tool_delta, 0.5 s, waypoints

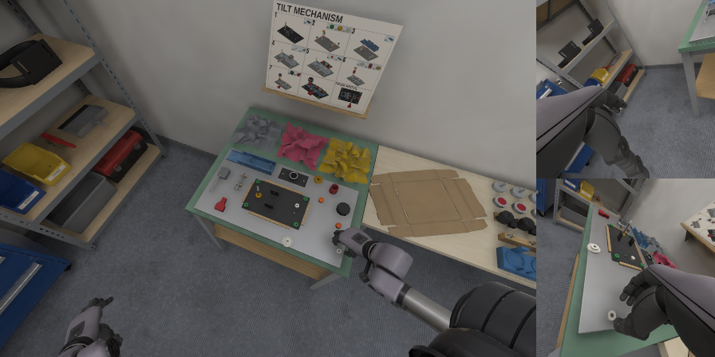R 266 847 200, -1 100 2, -58 -3 81, 30, tips 14 25 124, 22 69 125, 5 70 125, -11 40 66, -27 38 59. L -447 779 -23, 0 100 0, 58 0 -81, 96, tips 15 12 123, 26 -105 124, 5 -106 125, -16 -106 122, -40 -102 103. Base. Head -36 60. Camera 1668, 0 87 50, 100 0 0

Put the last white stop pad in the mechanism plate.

R506496530500500500500t500500500i500500500m500500500r500500500l500500500 L500499500500500500500 E500500
